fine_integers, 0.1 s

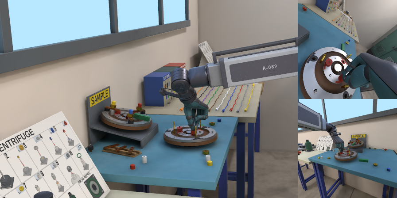R 520 -52 923, 0 0 -100, -34 -94 0, 0, tips 16 44 122, 24 54 121, 7 50 122, -8 31 78, -18 32 70. Base. Camera 249 1480 1369, 27 -94 -21, -96 -27 -4
51969,-5190,92258,-30938,5442,-68,0,1593,4446,12163,2402,5376,12080,652,5019,12248,-840,3137,7771,-1811,3197,6999,0,0,0

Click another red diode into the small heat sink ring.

51865,-5209,91198,-30938,5440,-28,0,1587,4942,11922,2322,5185,12018,600,4766,12144,-841,3037,7443,-1738,3152,6771,-2,-1,-1
